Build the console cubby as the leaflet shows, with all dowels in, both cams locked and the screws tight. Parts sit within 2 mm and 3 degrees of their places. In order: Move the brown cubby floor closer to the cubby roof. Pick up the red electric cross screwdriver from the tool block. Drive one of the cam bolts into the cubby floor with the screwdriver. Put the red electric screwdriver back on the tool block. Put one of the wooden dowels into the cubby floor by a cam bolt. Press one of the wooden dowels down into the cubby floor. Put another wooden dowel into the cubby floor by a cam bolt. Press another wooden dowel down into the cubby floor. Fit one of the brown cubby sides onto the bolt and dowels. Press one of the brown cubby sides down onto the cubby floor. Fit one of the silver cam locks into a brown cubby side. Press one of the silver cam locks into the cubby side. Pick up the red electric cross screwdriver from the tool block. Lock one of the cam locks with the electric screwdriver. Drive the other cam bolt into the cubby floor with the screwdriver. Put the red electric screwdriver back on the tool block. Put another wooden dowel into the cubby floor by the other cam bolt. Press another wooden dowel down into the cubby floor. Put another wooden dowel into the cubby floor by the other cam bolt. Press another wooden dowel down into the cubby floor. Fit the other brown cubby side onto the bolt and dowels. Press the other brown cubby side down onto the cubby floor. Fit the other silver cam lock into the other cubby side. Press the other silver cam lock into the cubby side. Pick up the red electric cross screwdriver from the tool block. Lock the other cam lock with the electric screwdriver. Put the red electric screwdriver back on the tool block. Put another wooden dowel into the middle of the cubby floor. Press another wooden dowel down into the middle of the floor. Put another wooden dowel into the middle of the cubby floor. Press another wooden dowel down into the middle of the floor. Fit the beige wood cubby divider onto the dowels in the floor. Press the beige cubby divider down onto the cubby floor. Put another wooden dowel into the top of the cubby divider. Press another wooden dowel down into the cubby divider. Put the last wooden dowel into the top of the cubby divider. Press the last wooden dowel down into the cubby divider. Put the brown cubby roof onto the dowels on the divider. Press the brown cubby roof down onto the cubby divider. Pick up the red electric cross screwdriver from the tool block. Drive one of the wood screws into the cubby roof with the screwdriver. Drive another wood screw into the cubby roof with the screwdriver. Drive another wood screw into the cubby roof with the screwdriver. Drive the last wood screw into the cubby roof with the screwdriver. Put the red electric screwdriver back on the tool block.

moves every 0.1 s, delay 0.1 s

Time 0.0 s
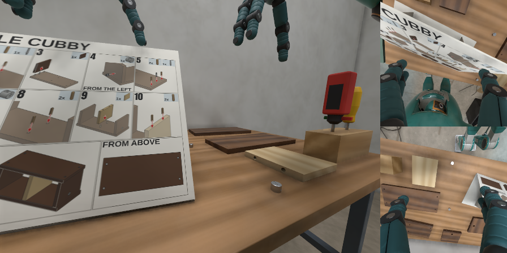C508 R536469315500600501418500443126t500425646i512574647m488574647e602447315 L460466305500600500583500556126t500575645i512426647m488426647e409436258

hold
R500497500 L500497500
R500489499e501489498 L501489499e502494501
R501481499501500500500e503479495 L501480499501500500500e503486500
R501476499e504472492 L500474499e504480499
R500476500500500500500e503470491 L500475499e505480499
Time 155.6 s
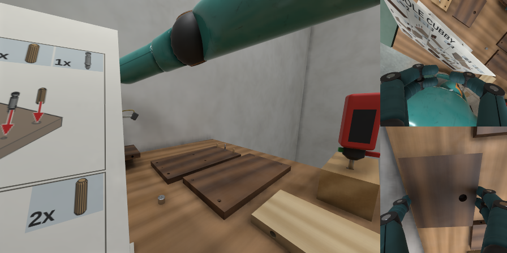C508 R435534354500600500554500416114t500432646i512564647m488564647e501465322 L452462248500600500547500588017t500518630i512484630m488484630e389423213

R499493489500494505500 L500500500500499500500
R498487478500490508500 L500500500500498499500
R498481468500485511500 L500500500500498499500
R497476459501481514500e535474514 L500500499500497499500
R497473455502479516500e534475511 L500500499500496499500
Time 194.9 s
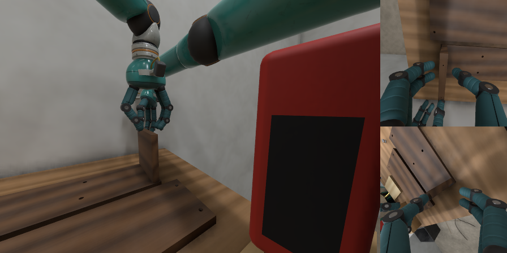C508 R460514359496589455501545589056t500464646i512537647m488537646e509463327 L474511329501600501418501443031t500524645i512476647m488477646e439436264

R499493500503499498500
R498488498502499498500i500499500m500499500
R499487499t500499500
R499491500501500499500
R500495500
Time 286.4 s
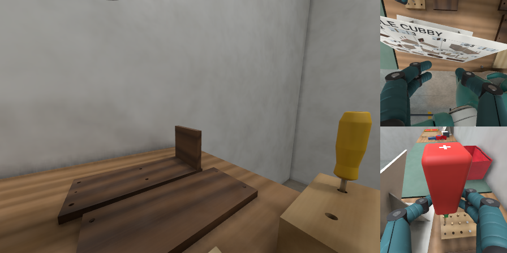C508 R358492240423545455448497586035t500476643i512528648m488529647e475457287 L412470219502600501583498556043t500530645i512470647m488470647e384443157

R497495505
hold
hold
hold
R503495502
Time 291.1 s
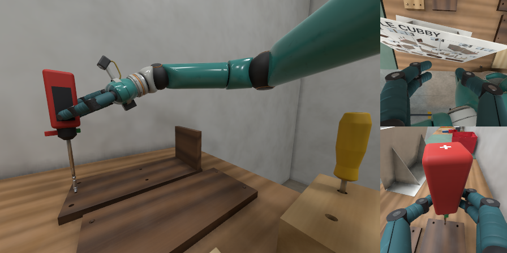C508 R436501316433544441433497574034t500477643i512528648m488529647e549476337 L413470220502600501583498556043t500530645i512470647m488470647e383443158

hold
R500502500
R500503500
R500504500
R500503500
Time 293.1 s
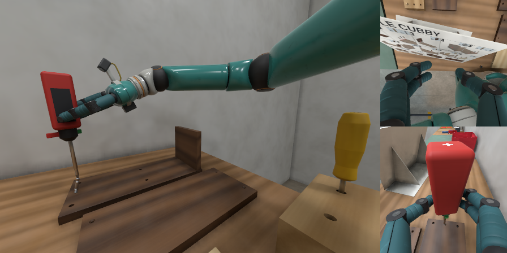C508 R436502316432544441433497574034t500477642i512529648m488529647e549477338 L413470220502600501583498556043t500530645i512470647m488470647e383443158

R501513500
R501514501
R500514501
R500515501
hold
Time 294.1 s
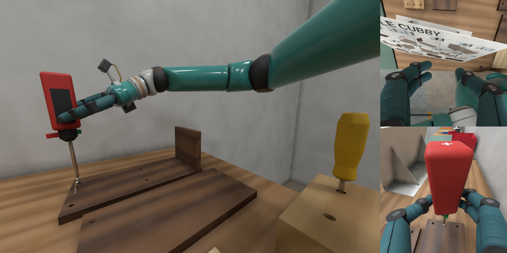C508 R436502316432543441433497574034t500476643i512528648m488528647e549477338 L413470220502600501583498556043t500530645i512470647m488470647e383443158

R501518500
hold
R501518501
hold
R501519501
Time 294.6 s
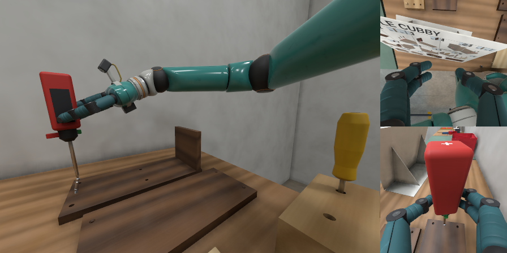C508 R436502316432543441433496574034t500476643i512528648m488528647e549478338 L413470220502600501583498556043t500530645i512470647m488470647e383443158

hold
hold
hold
R500520501
hold
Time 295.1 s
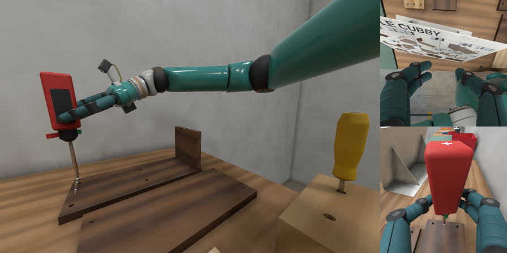C508 R436502316432543441433496574034t500476643i512528648m488528647e549478338 L413470220502600501583498556043t500530645i512470647m488470647e383443158

hold
R501521500
L499500502
hold
hold
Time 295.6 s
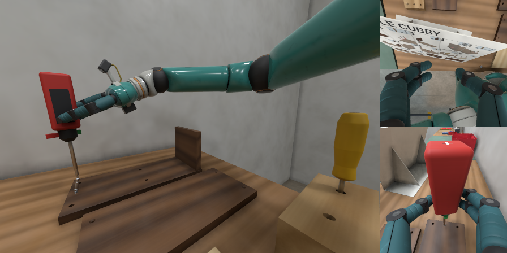C508 R436502316432543441433496574034t500476643i512528648m488528647e549478338 L413470220502600501583498556043t500530645i512470647m488470647e383443158

hold
hold
hold
hold
hold
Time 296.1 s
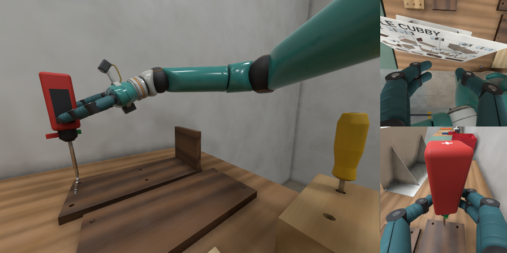C508 R436502316432543441433496574034t500476643i512528648m488528647e549478338 L413470220502600501583498556043t500530645i512470647m488470647e383443159

hold
hold
hold
hold
R501520501
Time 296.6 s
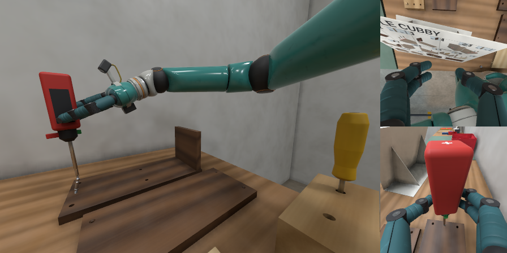C508 R436502316432543441433496574034t500476643i512528648m488528647e549478338 L413470220502600501583498556043t500530645i512470647m488470647e383443159

hold
hold
hold
hold
hold
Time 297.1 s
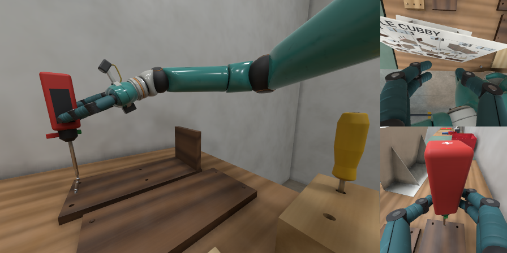C508 R436502316432543441433496574034t500476643i512528648m488528647e549478338 L413470220502600501583498556043t500530645i512470647m488470647e383443159

hold
hold
hold
hold
hold
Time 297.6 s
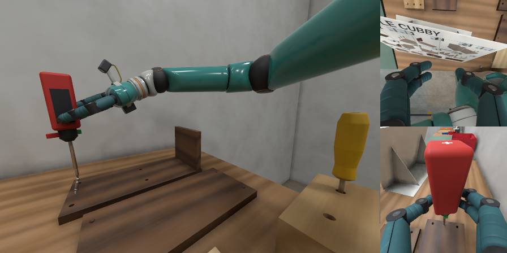C508 R436502316432543441433496574034t500476643i512528648m488528647e549478338 L413470220502600501583498556043t500530645i512470647m488470647e383443158

hold
hold
hold
hold
hold
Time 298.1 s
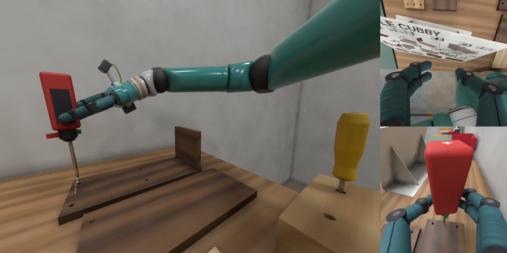C508 R436502316432543441433496574034t500476643i512528648m488528647e549478338 L413470220502600501583498556043t500530645i512470647m488470647e383443158

hold
hold
hold
hold
hold
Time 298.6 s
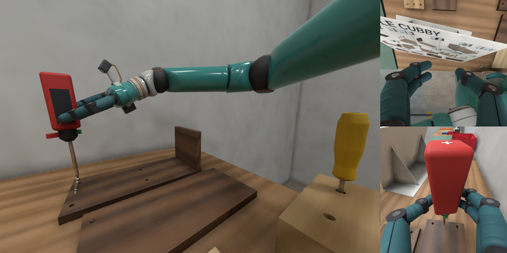C508 R436502316432543441433496574034t500476643i512528648m488528647e549478338 L413470220502600501583498556043t500530645i512470647m488470647e383443158

hold
hold
hold
hold
hold
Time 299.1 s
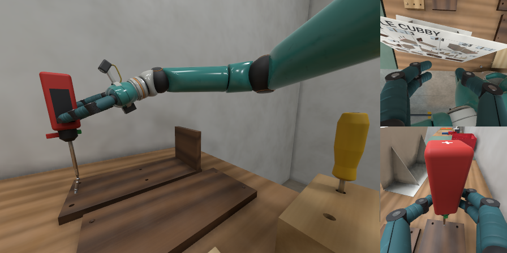C508 R436502316432543441433496574034t500476643i512528648m488528647e549478338 L413470220502600501583498556043t500530645i512470647m488470647e383443158

hold
hold
hold
hold
hold
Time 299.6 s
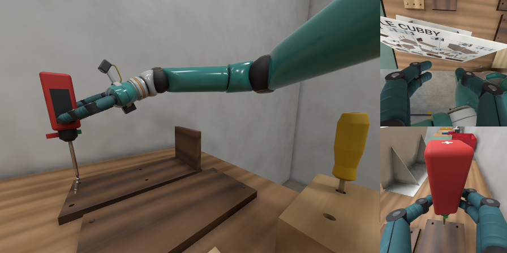C508 R436502316432543441433496574034t500476643i512528648m488528647e549478338 L413470220502600501583498556043t500530645i512470647m488470647e383443158

hold
hold
hold
hold
hold
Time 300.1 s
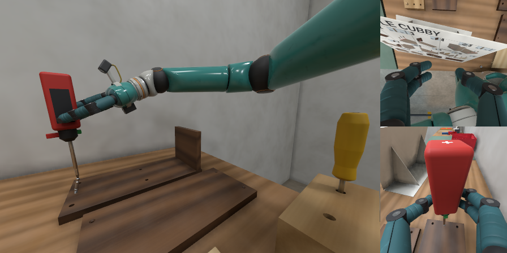C508 R436502316432543441433496574034t500476643i512528648m488528647e549478338 L413470220502600501583498556043t500530645i512470647m488470647e383443158

hold
hold
hold
hold
hold
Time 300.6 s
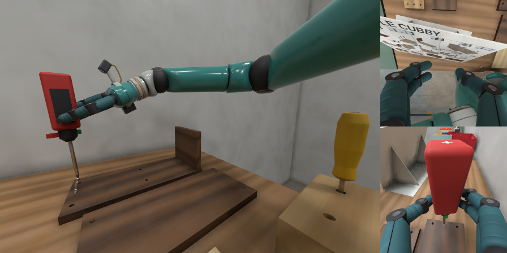C508 R436502316432543441433496574034t500476643i512528648m488528647e549478338 L413470220502600501583498556043t500530645i512470647m488470647e383443158

hold
hold
hold
hold
hold
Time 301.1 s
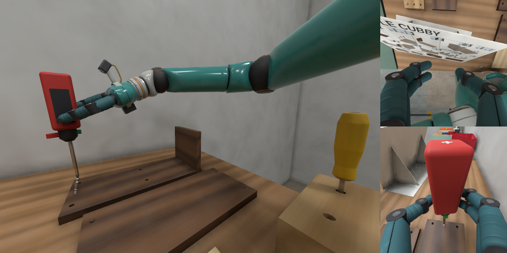C508 R436502316432543441433496574034t500476643i512528648m488528647e549478338 L413470220502600501583498556043t500530645i512470647m488470647e383443158

hold
hold
hold
hold
R501518501
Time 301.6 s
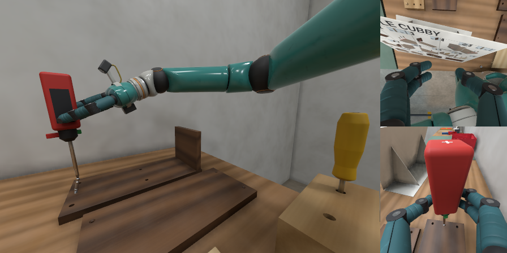C508 R436502316432543441433496574034t500476643i512528648m488528647e549478338 L413470220502600501583498556043t500530645i512470647m488470647e383443158

R501516501
R501513500
R501510500
R501507500
R500505500
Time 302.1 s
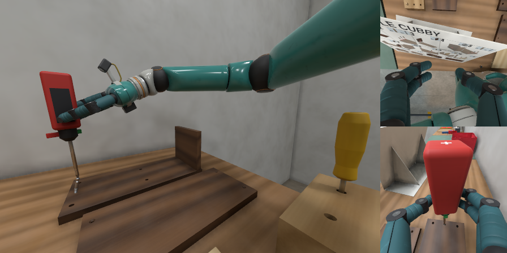C508 R436502316432544441433497574035t500476643i512528647m488528647e549477338 L413470220502600501583498556043t500530645i512470647m488470647e383443158

R500503500
R500502500
R500501500
hold
hold
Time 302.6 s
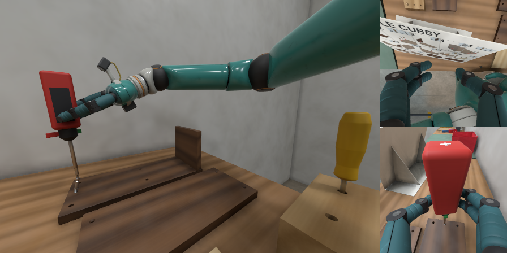C508 R436502316433544441433497574035t500476643i512528647m488528647e549477337 L413469220502600501583498556043t500530645i512470647m488470647e383443158

hold
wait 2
R500502500500500501500
hold
R501501501499500501500
R500501501499500502500
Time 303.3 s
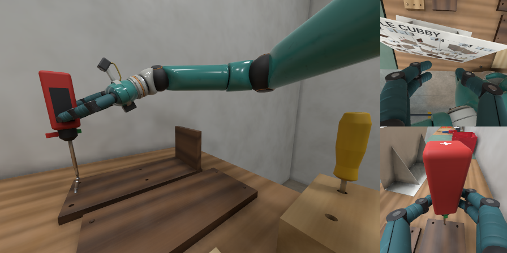C508 R436502316432544441433497574035t500476643i512528647m488528647e549477337 L413469220502600501583498556043t500530645i512470647m488470647e383443158

hold
R500501500499500501500
R500501500499500502500
hold
R499501500500500502500
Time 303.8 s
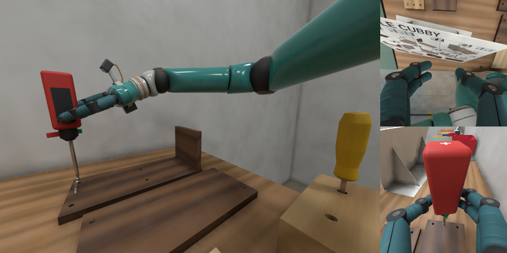C508 R436502316431541440433496574035t500476643i512528647m488528647e550479337 L413470220502600501583498556043t500530645i512470647m488470647e383443158

hold
hold
hold
hold
hold
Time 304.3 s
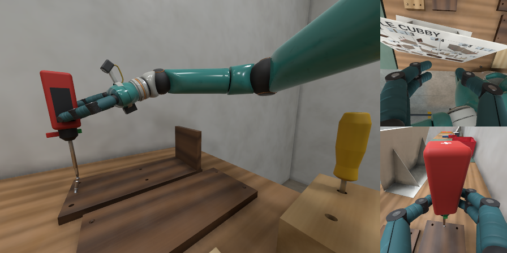C508 R436502316431540440433495574035t500476643i512528647m488528646e550480337 L413470220502600501583498556043t500530645i512470647m488470647e383443158

hold
hold
hold
hold
R500501500
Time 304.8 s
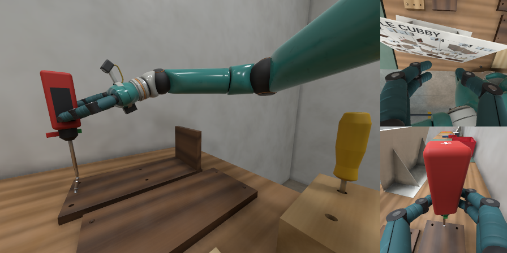C508 R436502316431540440433495574035t500476643i512528647m488528646e550480337 L413470220502600501583498556043t500530645i512470647m488470647e383443158

hold
hold
hold
hold
hold
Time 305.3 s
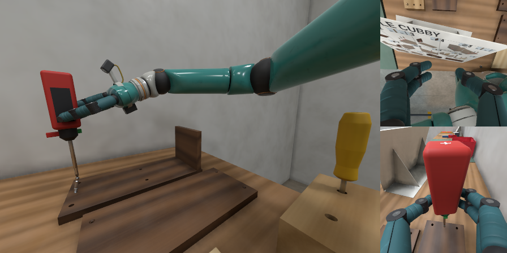C508 R436502316431540440433495574035t500476643i512528647m488528646e550480337 L413470220502600501583498556043t500530645i512470647m488470647e383443158

hold
hold
hold
hold
hold
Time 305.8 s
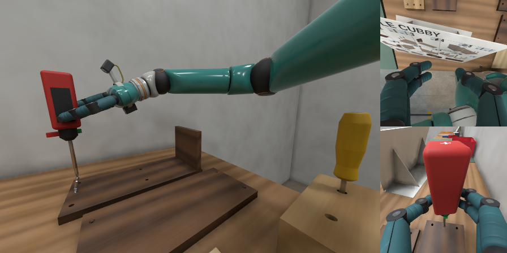C508 R436502316431540440433495574035t500476643i512528647m488528646e550480337 L413470220502600501583498556043t500530645i512470647m488470647e383443158

hold
hold
hold
hold
hold
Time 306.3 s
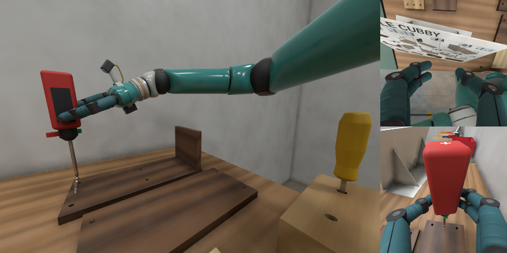C508 R436502316431540440433495574035t500476643i512528647m488528646e550480337 L413470220502600501583498556043t500530645i512470647m488470647e383443158

hold
hold
hold
hold
hold
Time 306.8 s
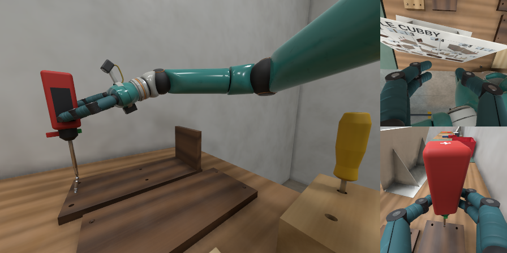C508 R436502316431540440433495574035t500476643i512528647m488528646e550480337 L413470220502600501583498556043t500530645i512470647m488470647e383443158

hold
Rt500534483i500467487m500469489
hold
hold
hold
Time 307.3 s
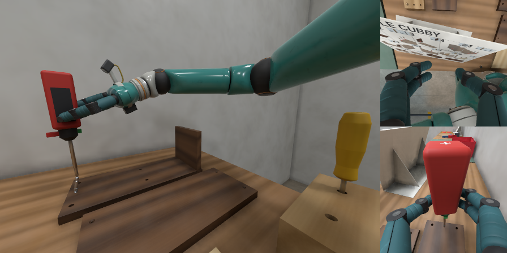C508 R436502316431540440433495574035t500476643i512528647m488528647e550480337 L413470220502600501583498556043t500530645i512470647m488470647e383443158

hold
hold
hold
hold
hold
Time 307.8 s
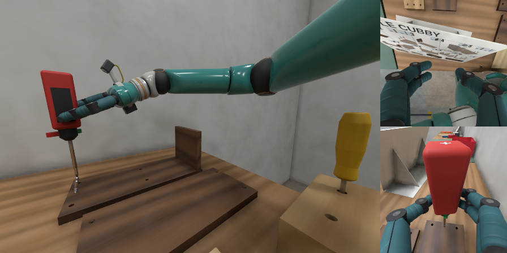C508 R436502316431540440433495574035t500476643i512528647m488528647e550480337 L413470220502600501583498556043t500530645i512470647m488470647e383443158

hold
hold
hold
hold
hold
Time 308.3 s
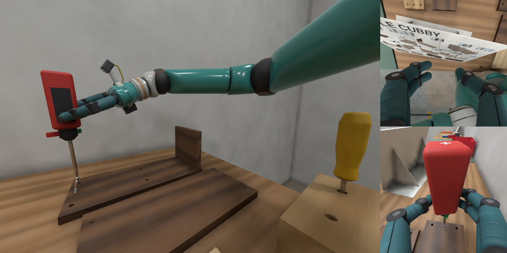C508 R436502316431540440433495574035t500476643i512528647m488528647e550480337 L413470220502600501583498556043t500530645i512470647m488470647e383443158

hold
hold
hold
hold
hold
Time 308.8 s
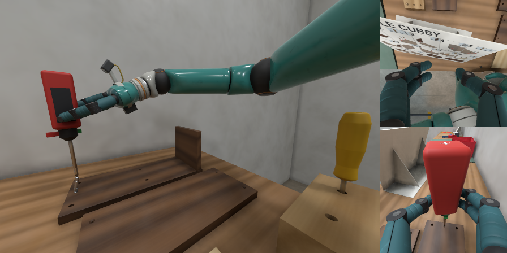C508 R436502316431540440433495574035t500476643i512528647m488528647e550480337 L413470220502600501583498556043t500530645i512470647m488470647e383443158

hold
hold
hold
hold
hold
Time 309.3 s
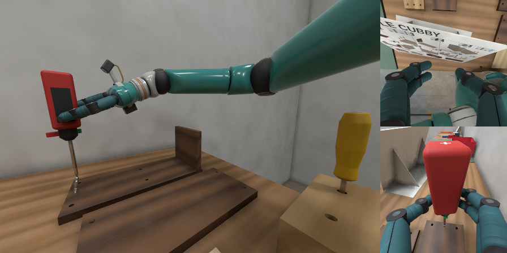C508 R436502316431540440433495574035t500476643i512528647m488528647e550480337 L413470220502600501583498556043t500530645i512470647m488470647e383443158

hold
hold
hold
hold
hold
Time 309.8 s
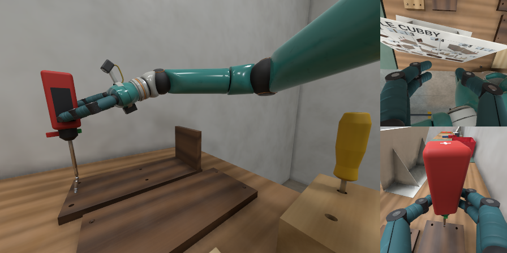C508 R436502316431540440433495574035t500476643i512528647m488528647e550480337 L413470220502600501583498556043t500530645i512470647m488470647e383443158

hold
hold
hold
hold
hold
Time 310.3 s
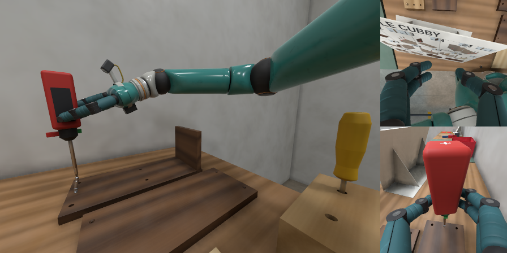C508 R436502316431540440433495574035t500476643i512528647m488528647e550480337 L413470220502600501583498556043t500530645i512470647m488470647e383443158

hold
hold
hold
hold
hold
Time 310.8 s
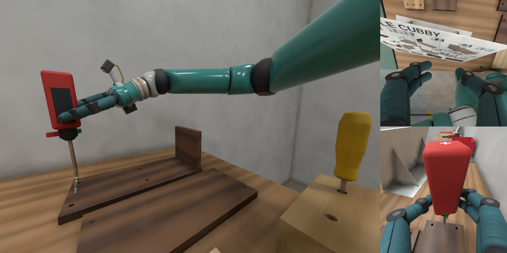C508 R436502316431540440433495574035t500476643i512528647m488528647e550480337 L413470220502600501583498556043t500530645i512470647m488470647e383443158

hold
hold
hold
hold
R500500500
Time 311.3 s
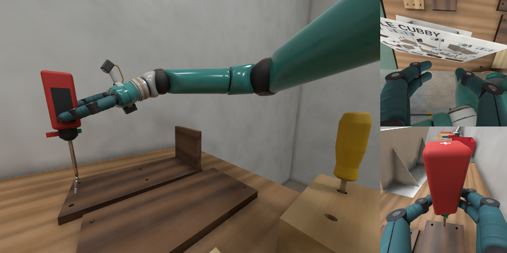C508 R436502316431540440433495574035t500476643i512528647m488528647e550480337 L413470220502600501583498556043t500530645i512470647m488470647e383443158

hold
R500500500499500500500
R500500500499500501500
R500500500499500501500
R500500500499500501500
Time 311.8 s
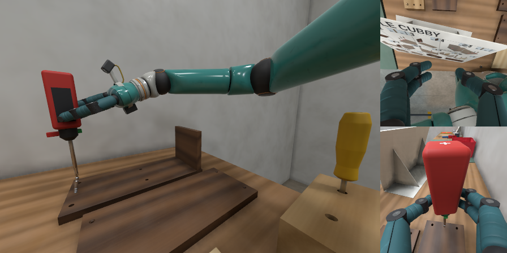C508 R436502316430539440433495574035t500476643i512528647m488528647e550480337 L413470220502600501583498556043t500530645i512470647m488470647e383443158

R499499500498500502500
Re500510499
R499499499499500501500
R500500499499500501500
hold
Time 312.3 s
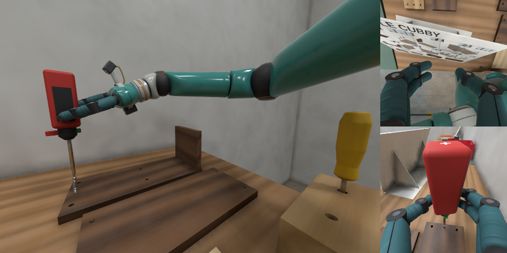C508 R436502316430537439433495574035t500476643i512528647m488528647e550483337 L413469220502600500583498556043t500530645i512470647m488470647e383443158

hold
hold
R500499499
R500499499
R500499499
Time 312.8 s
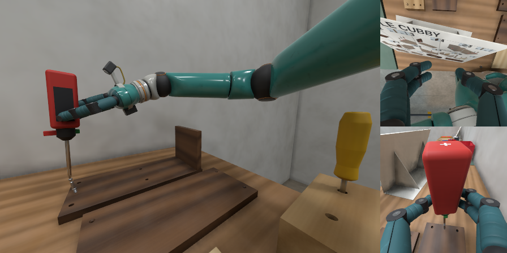C508 R436502316429536439433495574035t500476643i512528647m488528647e551483337 L413469220502600501583498556043t500530645i512470647m488470647e383443158

hold
hold
R500500500
R500501500
R500502500
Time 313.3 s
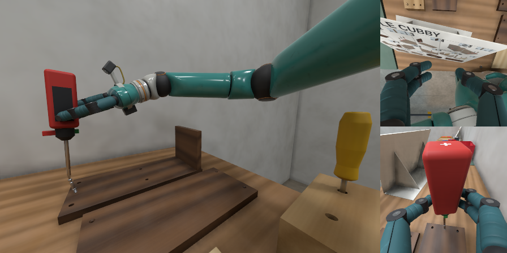C508 R436502315429536439433495574035t500476643i512528647m488528647e551483337 L413469220502600501583498556043t500530645i512470647m488470647e383443158

hold
R500503500
hold
R501502500500500500500
hold
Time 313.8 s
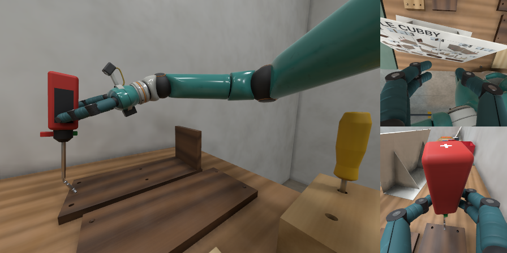C508 R436502315429536439433495574035t500476643i512528647m488528647e551484337 L413469220502600501583498556043t500530645i512470647m488470647e383443158

hold
R500501501
hold
hold
hold
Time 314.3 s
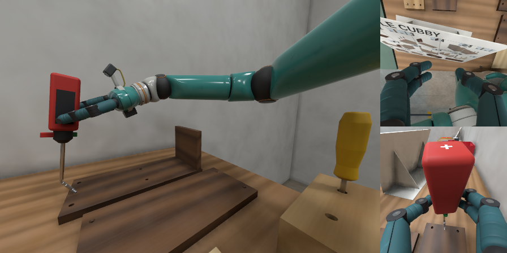C508 R436503315429535439433495574035t500476643i512528647m488528647e551485337 L413469220502600501583498556043t500530645i512470647m488470647e383443158

hold
hold
hold
hold
hold
